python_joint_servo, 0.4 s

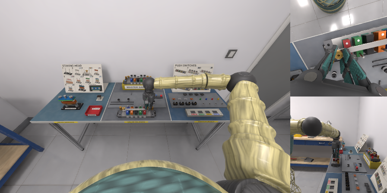R joints 95 45 78 116 -92 -81 -68, 652 -132 87, 1 -1 -100, 65 76 0, 20. Torso joints 683. Head -10 42. Camera 132 -14 681, 73 -13 -67, -17 -99 0
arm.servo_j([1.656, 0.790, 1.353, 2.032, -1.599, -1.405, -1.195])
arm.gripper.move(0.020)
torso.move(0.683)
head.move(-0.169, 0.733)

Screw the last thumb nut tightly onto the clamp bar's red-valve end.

arm.servo_j([1.665, 0.791, 1.353, 2.035, -1.590, -1.409, -0.356])
arm.gripper.move(0.011)
torso.move(0.676)
